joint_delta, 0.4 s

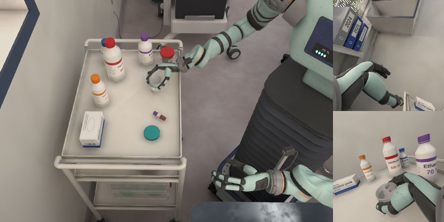R joints -29 24 11 113 -15 -30 137, 337 -481 844, 87 16 -46, 18 -98 0, 39, tips 14 13 104, 18 64 106, 4 66 106. L joints 58 43 -79 103 114 38 -4, 497 -40 1010, 17 -96 -24, -93 -7 -37, 61, tips 13 -2 105, 18 -76 106, 4 -76 105. Torso joints 293. Camera 820 82 1711, -40 -41 -82, -72 70 0

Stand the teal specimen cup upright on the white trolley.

R499502499502502497498521t499488500i500513500m500513500 L500500500501500500499500t500500500i500500500m500500500
